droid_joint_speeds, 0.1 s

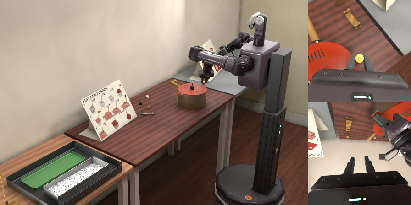R joints 28 69 -11 141 -68 -30 117, 488 -197 1117, 78 26 -56, -31 95 0, 30. L joints 98 11 -111 97 -49 -14 -48, 502 -93 936, 35 -31 -88, -67 -75 0, 24. Torso joints 749. Base. Camera -954 2463 2146, 55 -72 -43, -80 -60 0

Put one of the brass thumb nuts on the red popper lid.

[0.00, 0.00, 0.00, 0.00, 0.00, 0.00, 0.00, 0.73, -0.05, -0.01, -0.03, -0.04, 0.05, -0.03, -0.03, 1.00, 0.000, 0.000, 0.000, 0.00]
